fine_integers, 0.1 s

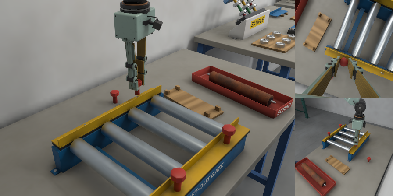R 846 399 168, 0 0 -100, -25 97 0, 33. Base. Camera 224 1004 611, 59 -62 -51, -73 -69 -1
84612,39909,16834,3947,-31150,-11,3341,0,0,0

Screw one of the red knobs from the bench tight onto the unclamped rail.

84543,39841,16706,3928,-31151,9,2,-1,-13,1
